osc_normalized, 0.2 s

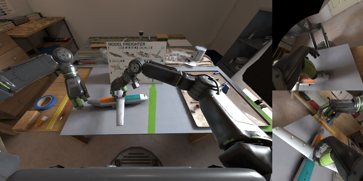R 435 99 94, 0 0 -100, -13 99 0, 23, tips 15 28 124, 24 66 125, 6 66 126, -10 40 66, -22 39 59. L 364 286 135, -1 1 -100, 90 43 0, 55, tips 15 -11 124, 23 -82 125, 6 -82 125, -10 -41 66, -22 -39 60. Base. Head 0 49. Camera 100 2 535, 65 0 -76, 0 -100 0

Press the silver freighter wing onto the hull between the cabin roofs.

[-0.004, 0.000, -0.012, 0.000, 0.000, 0.000, 0.49, 0.000, 0.000, 0.000, 0.000, 0.000, 0.000, 0.000, 0.000, 0.000, 0.000, 0.000, 0.000, 0.000, 0.000, 0.000, 0.000, 0.000, 0.000, 0.000, 0.000, 0.000, -0.16, 0.000, 0.000, 0.000, 0.000, 0.000, 0.000, 0.000, 0.000, 0.000, 0.000, 0.000, 0.000, 0.000, 0.000, 0.000, 0.000, 0.000, 0.000, 0.000, 0.000]
